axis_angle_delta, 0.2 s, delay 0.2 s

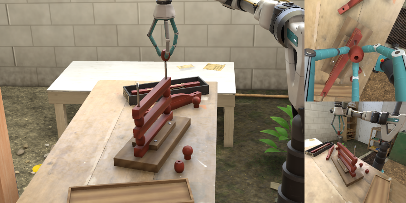R 468 -369 1046, 0 0 -100, -94 35 0, 28, tips 0 -20 197, 19 11 199, -17 11 199. Base. Camera 494 1457 1612, 2 -92 -39, -100 0 -4

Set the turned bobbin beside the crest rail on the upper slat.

position: 0.0 0.0 -4.8; gripper: 3.9; thumb: 0.0 3.2 -1.2; index: -4.7 -2.9 -2.8; middle: 4.6 -2.6 -2.6
base: 0.0 0.0 0.0
